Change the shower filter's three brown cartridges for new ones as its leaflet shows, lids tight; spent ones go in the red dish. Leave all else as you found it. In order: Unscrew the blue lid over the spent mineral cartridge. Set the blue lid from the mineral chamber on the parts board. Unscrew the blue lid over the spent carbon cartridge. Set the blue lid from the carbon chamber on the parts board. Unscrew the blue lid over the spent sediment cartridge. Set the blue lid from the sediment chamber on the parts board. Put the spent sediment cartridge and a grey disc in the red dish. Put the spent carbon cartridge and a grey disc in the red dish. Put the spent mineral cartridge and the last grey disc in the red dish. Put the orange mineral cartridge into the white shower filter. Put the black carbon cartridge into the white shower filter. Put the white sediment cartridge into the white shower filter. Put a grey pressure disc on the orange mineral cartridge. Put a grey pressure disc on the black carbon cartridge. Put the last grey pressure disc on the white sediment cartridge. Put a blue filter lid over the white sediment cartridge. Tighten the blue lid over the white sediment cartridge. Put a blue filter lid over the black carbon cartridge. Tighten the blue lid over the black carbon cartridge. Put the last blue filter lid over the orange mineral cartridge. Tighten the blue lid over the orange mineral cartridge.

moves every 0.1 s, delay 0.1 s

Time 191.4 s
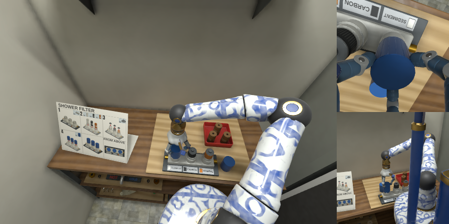C547 R511665344500600501409500541051t500467646i529517646m470517646e583576320 E505547

R500499500499557500500e490482494
R500499500500558500500
R500499500500558500500e488481492
R500499500500557501500
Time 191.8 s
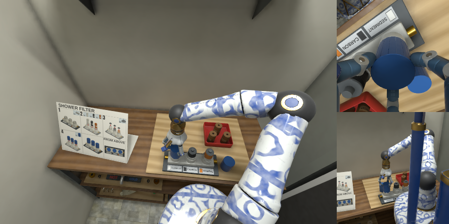C547 R511666344501600500473500596051t500467646i529517646m471517646e578568317 E505547

R500499500500558501500e486481491
R499499500499558500500
R499499500499557500500m514487494e482482492
R499499501500549500500i481494494m512485494
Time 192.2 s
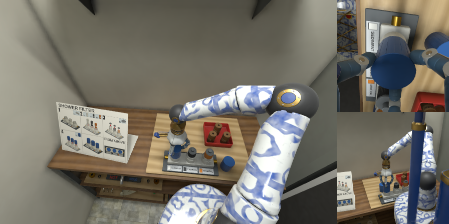C547 R510666344500600500556500583051t500467646i532512646m474522646e571559314 E505547

R500499500500539500500i479502495m509478494e488489493
R501499499500522500500t500513496i479509496m506472494
R501499500500508500500i479509496
hold
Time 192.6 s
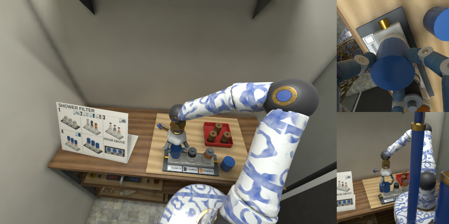C547 R510666345500600500586500550050t500467646i530511646m475525646e566555311 E505547

hold
R501500498500509500500
R501500499500515500500i481505495
R501500498500511500500
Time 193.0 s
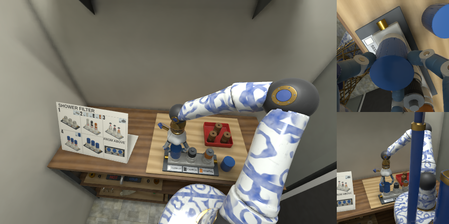C547 R510666345500600500590500544050t500467646i529513646m475524646e566554311 E505547

hold
Ri485498495
Ri487495496m506475494
R499499499500502500500
R499499499500509500500i488494496
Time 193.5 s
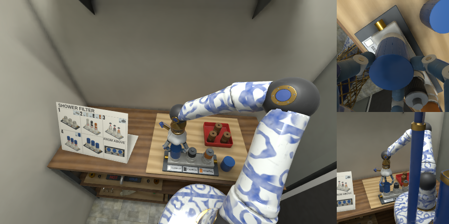C547 R511666345500600500592500539050t500466647i524520646m476523646e565553310 E505547

R499500498500516500500
R499500499500513500500e497498499
hold
hold
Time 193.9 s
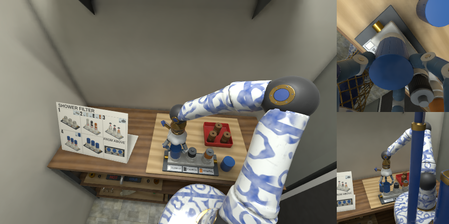C547 R511666345500600500597500525050t500466647i526517646m477524646e563552309 E505547

Rt500511497i490498497m506482496
Rt500504499i496500499m502495499
R499499498t500499500i500501500m499500500
Rt500498500i501501500m498500500
Rt500498500i501501500m497499500
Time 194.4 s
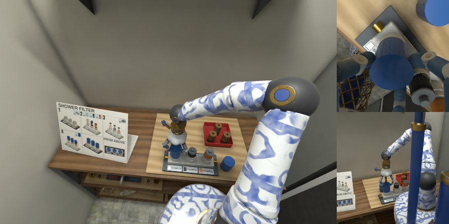C547 R511665345500600501597500524054t500464647i528518646m477527646e563552309 E505547

Rt500497500i501501500m497499500
R500500500t500495500i505503500m493500500
Rt500495500i507504500m491500501
Ri506503500m491496501
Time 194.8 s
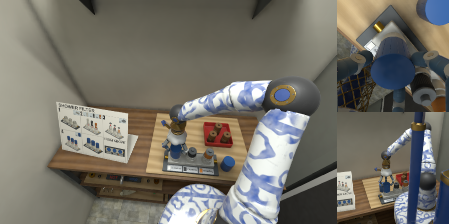C547 R510665345500600500597500523059t500461647i531519646m473527646e563552309 E505547

Ri503501500m494495501
Rm497496500
hold
Rm499499500
